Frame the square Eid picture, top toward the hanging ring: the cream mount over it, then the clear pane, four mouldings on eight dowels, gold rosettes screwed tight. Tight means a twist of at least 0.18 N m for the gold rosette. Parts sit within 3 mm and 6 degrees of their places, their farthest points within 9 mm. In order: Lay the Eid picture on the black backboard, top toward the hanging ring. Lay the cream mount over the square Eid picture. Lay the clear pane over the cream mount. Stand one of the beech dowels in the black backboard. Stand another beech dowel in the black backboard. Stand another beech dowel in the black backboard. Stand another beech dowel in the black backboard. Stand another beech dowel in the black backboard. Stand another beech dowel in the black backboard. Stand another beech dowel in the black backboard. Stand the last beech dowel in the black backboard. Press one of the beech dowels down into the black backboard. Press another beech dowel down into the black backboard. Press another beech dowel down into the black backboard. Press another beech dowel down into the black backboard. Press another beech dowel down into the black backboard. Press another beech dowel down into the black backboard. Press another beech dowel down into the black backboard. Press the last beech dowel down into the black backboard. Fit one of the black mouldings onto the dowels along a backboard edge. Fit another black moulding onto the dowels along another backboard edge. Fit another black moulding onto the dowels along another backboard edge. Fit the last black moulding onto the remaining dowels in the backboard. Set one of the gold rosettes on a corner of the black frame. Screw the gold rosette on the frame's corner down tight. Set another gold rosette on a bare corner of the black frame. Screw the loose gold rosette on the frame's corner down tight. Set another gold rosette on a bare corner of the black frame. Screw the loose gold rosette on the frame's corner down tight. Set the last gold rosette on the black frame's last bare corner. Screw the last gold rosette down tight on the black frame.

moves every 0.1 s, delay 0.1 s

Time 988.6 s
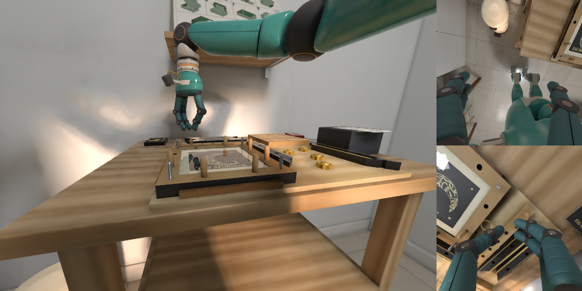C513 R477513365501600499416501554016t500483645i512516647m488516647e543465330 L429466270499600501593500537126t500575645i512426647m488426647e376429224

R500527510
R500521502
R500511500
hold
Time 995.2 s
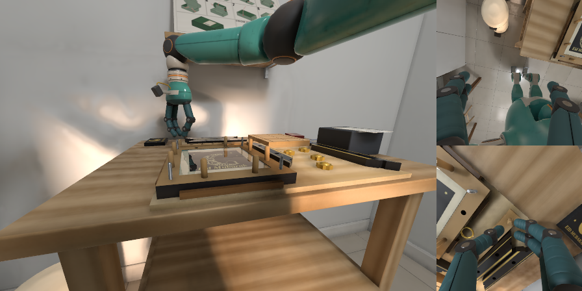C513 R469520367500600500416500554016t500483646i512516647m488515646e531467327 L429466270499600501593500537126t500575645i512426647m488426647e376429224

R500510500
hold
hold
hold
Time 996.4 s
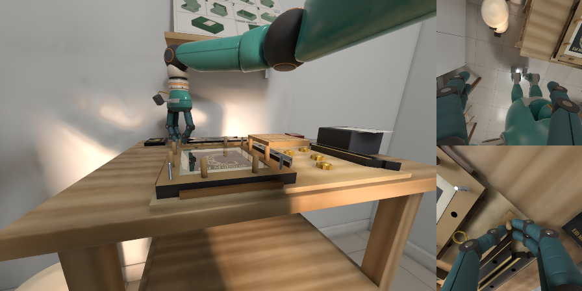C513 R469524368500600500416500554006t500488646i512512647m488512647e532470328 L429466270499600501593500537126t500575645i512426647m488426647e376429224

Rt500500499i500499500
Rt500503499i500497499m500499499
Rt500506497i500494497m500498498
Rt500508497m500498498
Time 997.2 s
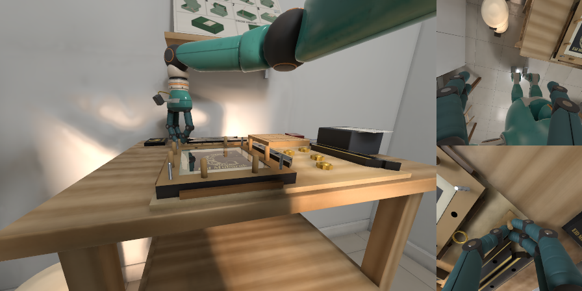C513 R469524368500600500416500554000t500492645i512512647m488505645e532470328 L429466270499600501593500537126t500575645i512426647m488426647e376429224

R503471497
R508467491500500501500
R517476480500500502500e534490506
R528490470500500502500e550497507
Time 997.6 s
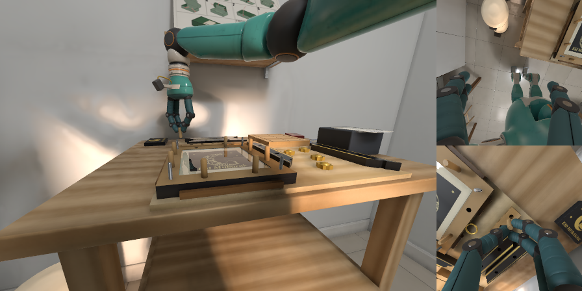C513 R470513366499600501416499554000t500492645i512512647m488505645e534465328 L429466270500600501593500537126t500575645i512426647m488426647e376429224

R531500467499500503500
R527505470499500503500
R519511478
R509516489
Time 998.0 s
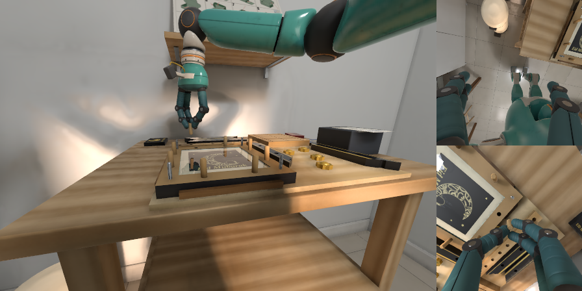C513 R482511353495600501416495554000t500492645i512512647m488505645e555465330 L429466270500600501593500537126t500575645i512426647m488426647e376429224

R502514497
R500508500
hold
hold
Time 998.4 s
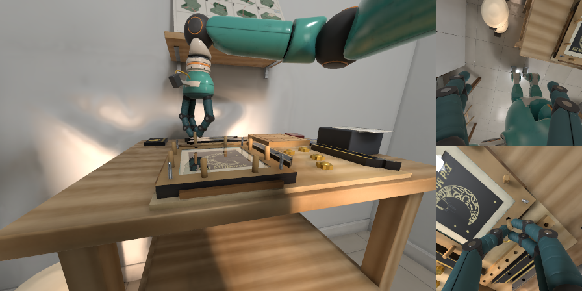C513 R484516350495600500416496554000t500492645i512512647m488504645e559468330 L429466270500600501593500537126t500575645i512426647m488426647e376429224

hold
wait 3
R501501499501500502500
R502503499502500504500
R502505500
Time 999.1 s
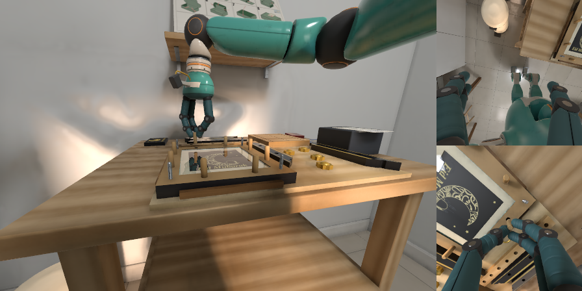C513 R484516350494600501416494554000t500492645i512512647m488504645e559468330 L429466270500600501593500537126t500575645i512426647m488426647e376429224

R501506500
R500506500
R500505500
R500504500
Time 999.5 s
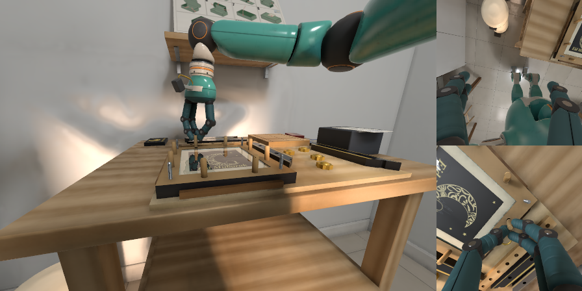C513 R485518350491600502416492554000t500492645i512512647m488504645e561470330 L429466270499600501593500537126t500575645i512426647m488426647e376429224

R500503500
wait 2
Rt500502500i500496499
R500499500t500500501i500499500
R500498500t500499500i500502500m500502500
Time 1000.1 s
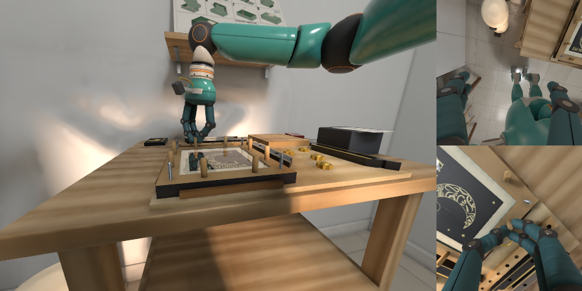C513 R485519350491600502416492554000t500492646i512512647m488504645e561470330 L429466270499600501593500537126t500575645i512426647m488426647e376429224

R500497500t500497499i500503499m500503500
R500491500501500500500t500496499i500504499m500505500
R500484500501499501500t500492500i500506500m500508501
R497480498501494509500t500493500i500504500m500508501
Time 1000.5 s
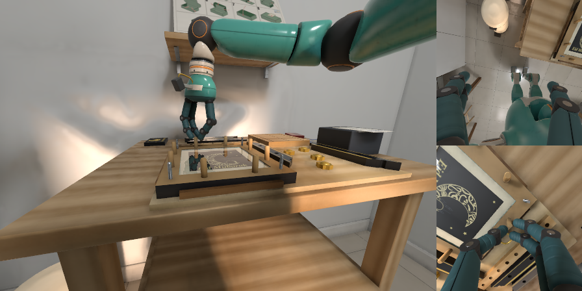C513 R485517350491600503416491553006t500488645i512515647m488508645e561469330 L429466270499600501593500537126t500575645i512426647m488426647e376429224

R495480497502488517500i500501500m500507501
R494486497503484523500i500499500e533505494
R492492496503483526500
R492494496502482527500
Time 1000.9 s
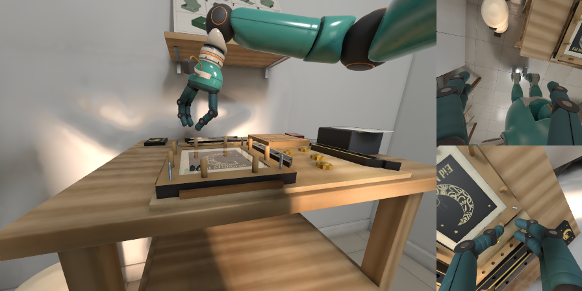C513 R482509348465594502413466536017t500482645i512518647m488515646e570469328 L429466270500600501593500537126t500575645i512426647m488426647e376429224

R492495496503482527500
R491496496503482527500
R491496496503481527500
R491496497503481526500
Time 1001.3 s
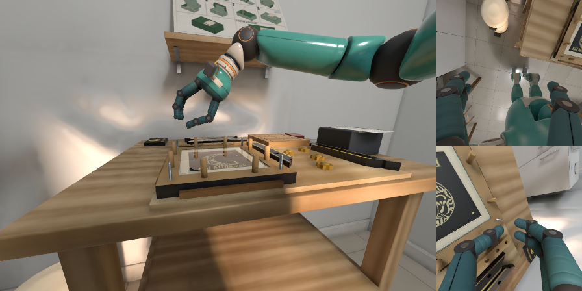C513 R477507346432572490427433512017t500482645i512517647m488516646e583479324 L429466270500600501593500537126t500575645i512426647m488426647e376429224

R490496497503482527500
R490496498503482527500
R491498498503483525500
R493504498503488517500
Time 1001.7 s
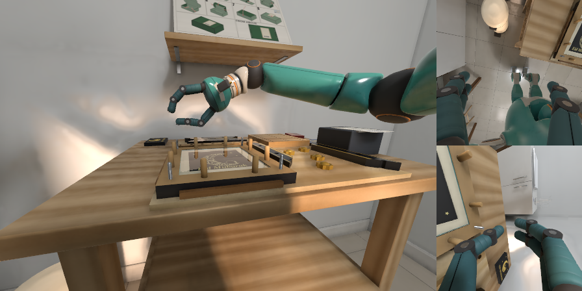C513 R472504345414542471458409493017t500482645i512517647m488516646e584495321 L429466270500600501593500537126t500575645i512426647m488426647e376429224

R496509498502494509500
R499506498
R500503499500499501500
hold
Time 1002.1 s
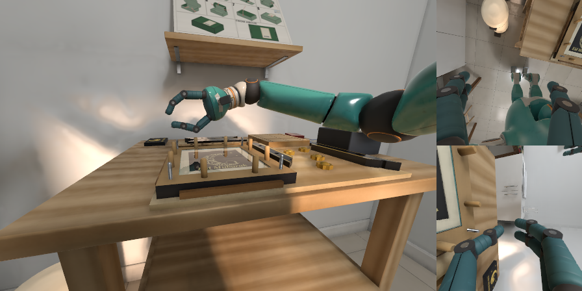C513 R471506344412531465471405488017t500482645i512517647m488516646e579504319 L429466270499600501593500537126t500575645i512426647m488426647e376429224

hold
hold
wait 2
R500505500e502499500
R500509500
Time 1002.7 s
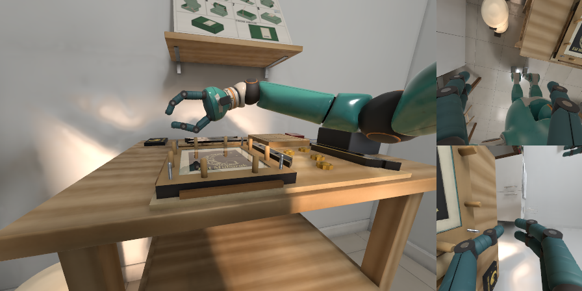C513 R471506344412531464471405488017t500482645i512517647m488516646e579504319 L429466270499600501593500537126t500575645i512426647m488426647e376429224

R500512500
R501513500
R501515500
R501518500
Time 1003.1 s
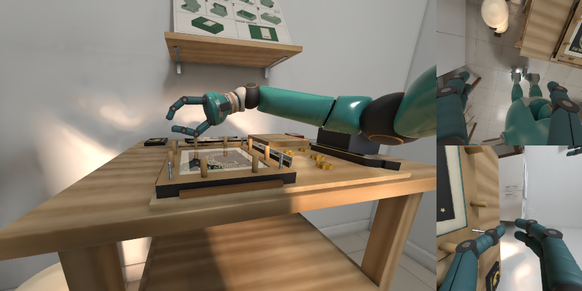C513 R471510344412531465471405487014t500486645i512517647m488516646e579505319 L429466270499600501593500537126t500575645i512426647m488426647e376429224

R501519500t500495501
R501520500t500493501
R500517500t500491501
Rt500490501
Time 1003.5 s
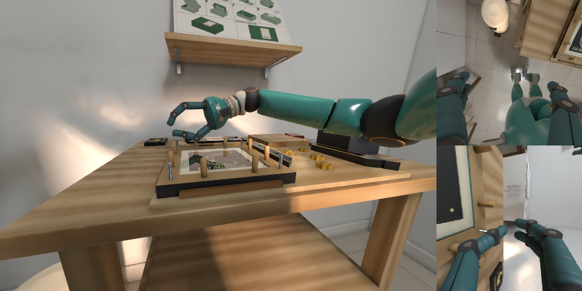C513 R471513344412533465470406486012t500488645i512517647m488516646e580506318 L429466270499600501593500537126t500575645i512426647m488426647e376429224

R500513500t500489502
Rt500488502
R500512500t500488502
R500505500t500488501
R499496499t500488501
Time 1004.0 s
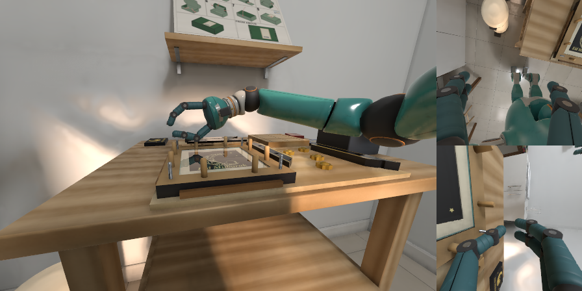C513 R471513344413534465469406486014t500485645i512517647m488516646e579505319 L429466270499600501593500537126t500575645i512426647m488426647e376429224

R493486491
R487478482e501494502
R481483471t500504500
R478495466t500508499
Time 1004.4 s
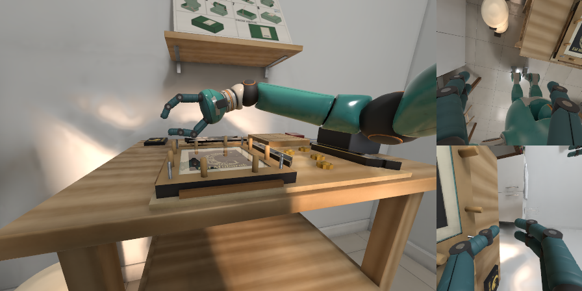C513 R468507340412532464470405488026t500474646i512517647m488516646e579504319 L429465270499600501593500537126t500575645i512426647m488426647e376429224

R483503473
R490505485
R496507493t500502500
R499508498
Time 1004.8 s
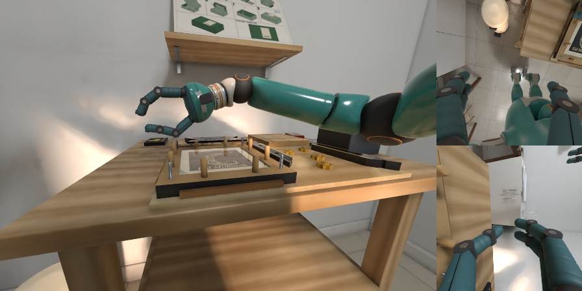C513 R461507328412531464471405488018t500481645i512517647m488516646e578505319 L429466270499600501593500537126t500575645i512426647m488426647e376429224

R500510500
R501512500
R501515500
R501517500
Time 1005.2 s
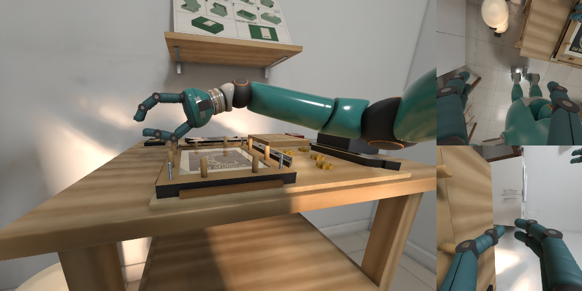C513 R461509328412531465472405488015t500485645i512517647m488516646e578507318 L429466270499600501593500537126t500575645i512426647m488426647e376429224

R501519500t500495501
R501520500t500492501
R501518500t500491501
R500514500498500501500t500489501
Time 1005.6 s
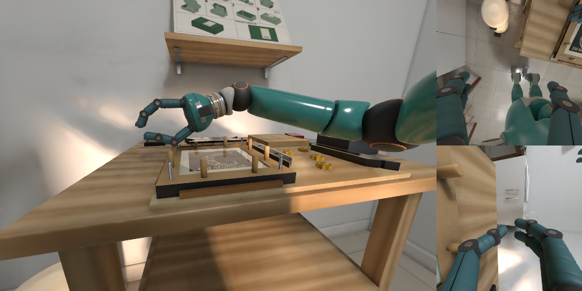C513 R461512328412533465470405487011t500488645i512517647m488516646e578508318 L429466270499600501593500537126t500575645i512426647m488426647e376429224

Rt500488501
Rt500487502
R501512500t500487502
R501505500t500487502e502503498
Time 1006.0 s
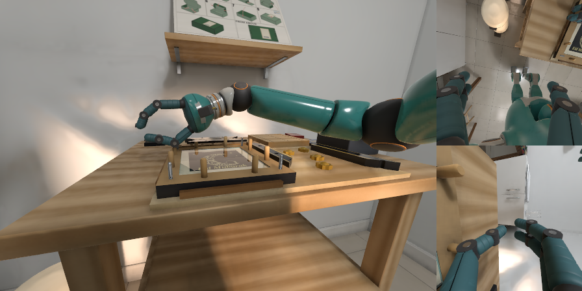C513 R461513328412533465469406486013t500486645i512517647m488516646e578508318 L429466270499600501593500537126t500575645i512426647m488426647e376429224

R500495498t500487501
R502486489
R504478477t500495500
R507484463t500506500
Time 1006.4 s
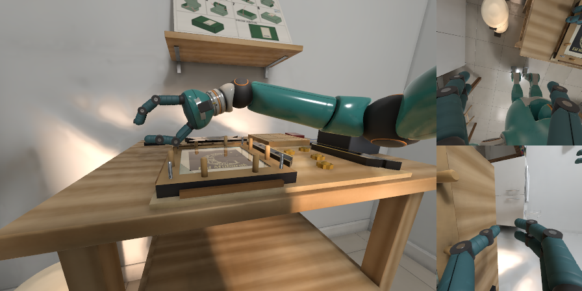C513 R461509326412533465470405488025t500474646i512517647m488516646e580505318 L429465270500600501593500537126t500575645i512426647m488426647e376429224

R509495456t500509499
R508502465e517497493
R505505479
R502507491t500502500
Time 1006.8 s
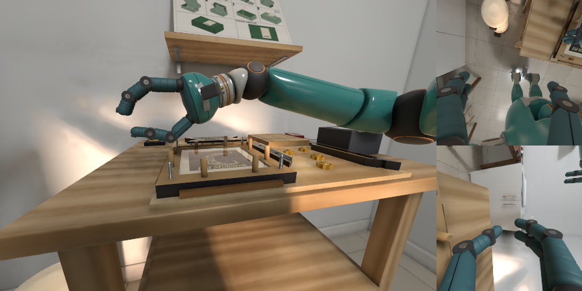C513 R464506310412531465471405488019t500481646i512517647m488516646e587503316 L429465270500600501593500537126t500575645i512426647m488426647e376429224

R500509497
R500510500
R501512500
R502515500
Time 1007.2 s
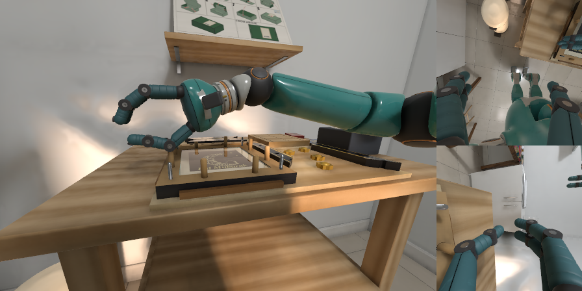C513 R465509307412531464472405488016t500483645i512517647m488516646e589505314 L429466270499600501593500537126t500575645i512426647m488426647e376429224

R501518500
R501518501t500494501
R501518501t500491501
R501515501t500490501
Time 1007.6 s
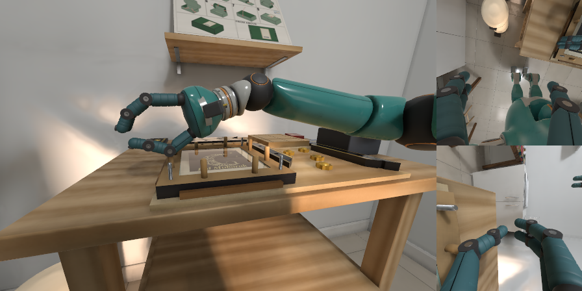C513 R465512307412532465471405487011t500489644i512517647m488516646e589506314 L429466270499600501593500537126t500575645i512426647m488426647e376429224

Rt500489501
Rt500487502
Rt500486502
R501511501t500485502
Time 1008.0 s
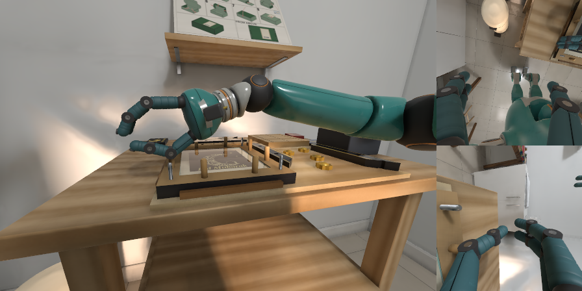C513 R466513307412533465470406487011t500489644i512517647m488516646e589506314 L429466270499600501593500537126t500575645i512426647m488426647e376429224

R500504501t500484502
R501495500t500484502
R509486495
R518479488e519488495
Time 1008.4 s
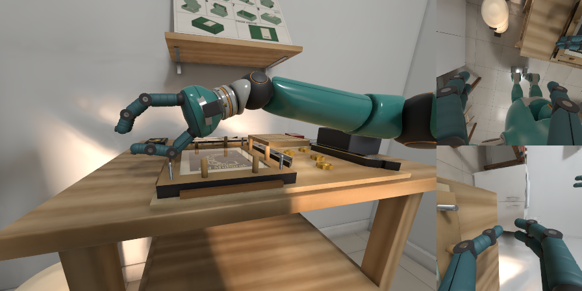C513 R466511307413533465469406487022t500478646i512517647m488516646e589505314 L429466270500600501593500537126t500575645i512426647m488426647e376429224

R528484481t500506499
R533494478t500510499
R527502482
R516505490
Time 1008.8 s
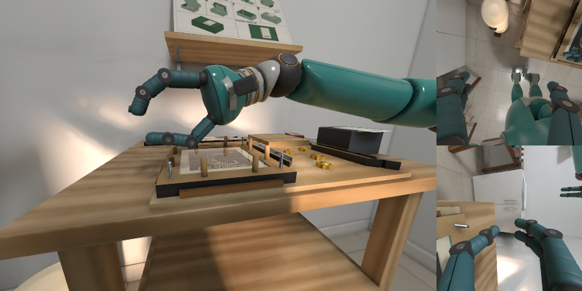C513 R477505300412531465471405488023t500477646i512517647m488516646e601500309 L429465270500600501593500537126t500575645i512426647m488426647e376429224

R506507496t500502500
R501508499t500501500
R500511500
R501513500
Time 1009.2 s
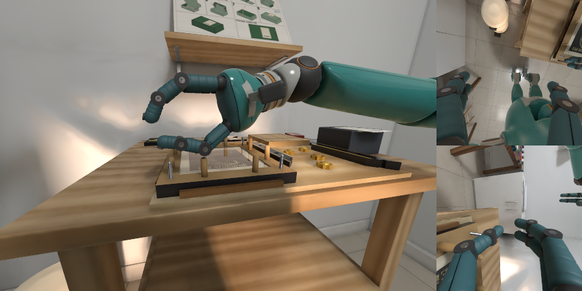C513 R481507297412531464472405488018t500482646i512517647m488516646e605500305 L429465270500600501593500537126t500575645i512426647m488426647e376429224

R501515500
R501517500
R501518499t500493501
R501517499t500491501
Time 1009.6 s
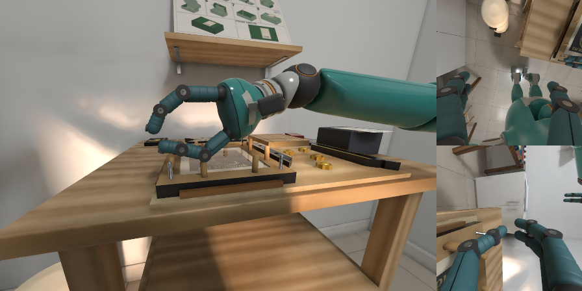C513 R481511298412532465471405487011t500488644i512517647m488516646e605501305 L429466270499600501593500537126t500575645i512426647m488426647e376429224

R500514499t500490501
Rt500489502e501508495
Rt500487502
Rt500486502
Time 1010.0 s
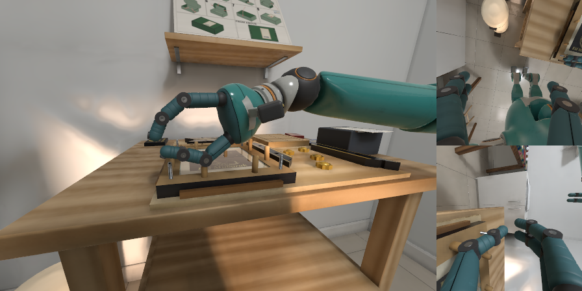C513 R481512298412533465469406486010t500489644i512517647m488516646e606501305 L429466270499600501593500537126t500575645i512426647m488426647e376429224

R500510498t500485502
R499503498t500484502
R501494499t500484501
R511484502t500487501
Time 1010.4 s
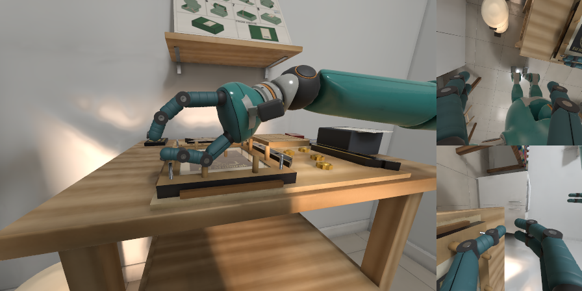C513 R481512297413534465469406486016t500484645i512517647m488516646e606500305 L429466270499600501593500537126t500575645i512426647m488426647e376429224

R523478505t500495500
R535485507t500506500
R542495509t500510499
R535502508e524495473
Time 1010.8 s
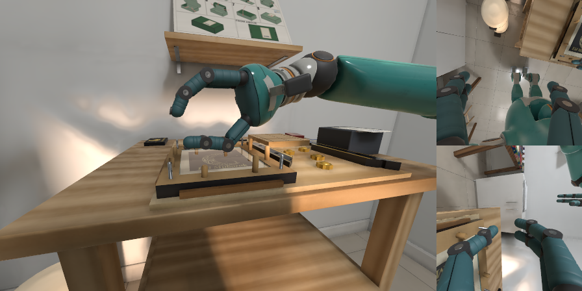C513 R491505299412532465471405488026t500473646i512517647m488516646e613496299 L429465270500600501593500537126t500575645i512426647m488426647e376429224

R522505505e514498483
R509507502t500502500
R502508501
R501510500
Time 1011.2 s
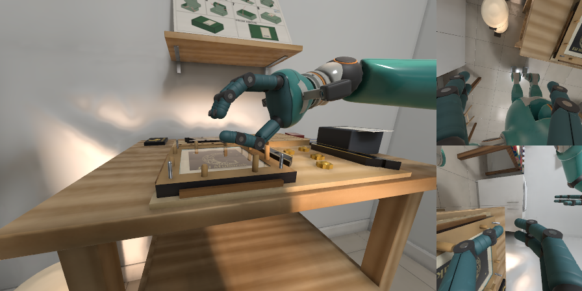C513 R501506302412531465471405488018t500482645i512517647m488516646e620495291 L429465270500600501593500537126t500575645i512426647m488426647e376429224

R501513500
R501514499
R501517499
R501518499t500493501
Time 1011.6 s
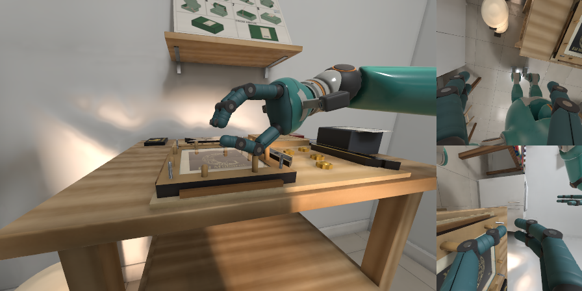C513 R502510302412532465471405487012t500488645i512517647m488516646e620497291 L429465270499600501593500537126t500575645i512426647m488426647e376429224

R500518499t500491501
Rt500490501
Rt500488501
Rt500487502
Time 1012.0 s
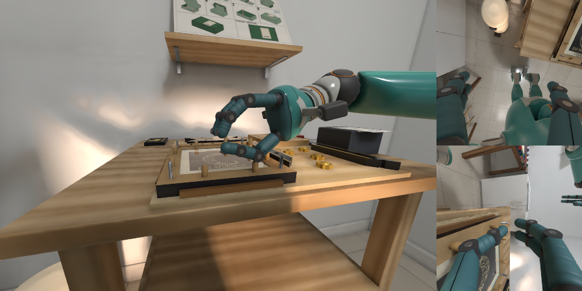C513 R502512302413534465469406486010t500489644i512517647m488516646e620497290 L429465270499600501593500537126t500575645i512426647m488426647e376429224

Rt500485502
R501510499t500484502
R500503499t500484502
R501494500t500484502e500504497
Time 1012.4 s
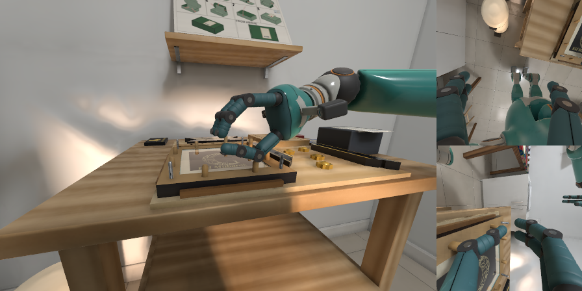C513 R502512302413535465468406486012t500487645i512517647m488516646e620497291 L429465270500600501593500537126t500575645i512426647m488426647e376429224

R505484508t500486501e502499498
R511478519t500495500e501496500
R517485528t500507499
R521495534t500510499
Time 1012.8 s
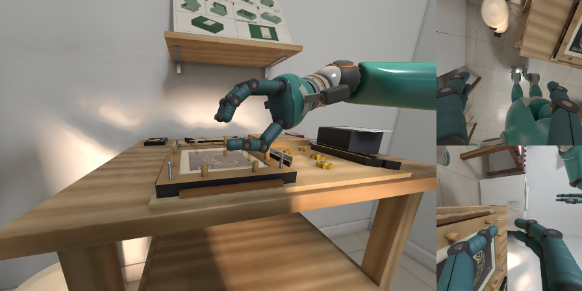C513 R504506306412532465470405488028t500471646i512517647m488516646e620494291 L429465270499600501593500537126t500575645i512426647m488426647e376429224

R517502527t500509499
R510505516t500505500
R504507506
R501508502
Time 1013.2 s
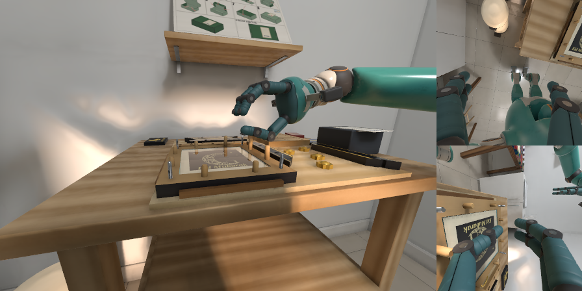C513 R511506317412531464471405489018t500481645i512517647m488516646e620497291 L429465270499600501593500537126t500575645i512426647m488426647e376429224

R500510500
R501512500e500503498
R501514500e501503497
R501517500e500506497
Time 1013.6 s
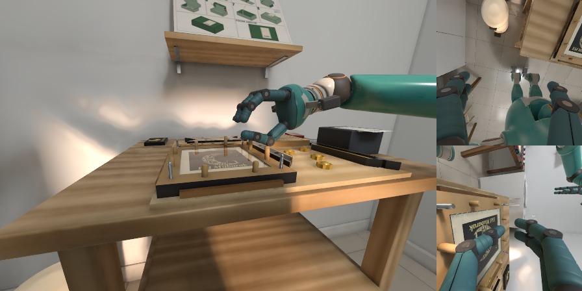C513 R512509318412531465471405488014t500485645i512517647m488516646e620498290 L429465270499600501593500537126t500575645i512426647m488426647e376429224

R501518500t500494501
R501518500t500491501
R501515499t500489501
Rt500488501
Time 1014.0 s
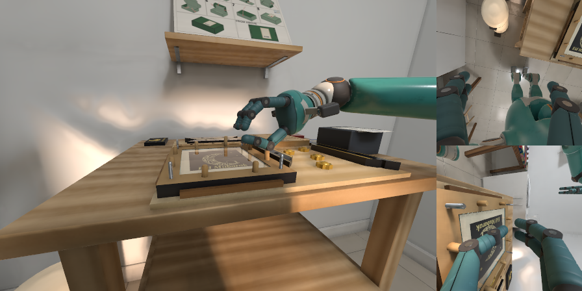C513 R512513318413534465469406487010t500489644i512517647m488516646e620498290 L429465270499600501593500537126t500575645i512426647m488426647e376429224

Rt500486502
Rt500485502
R501510500t500484502
R500503500t500484502
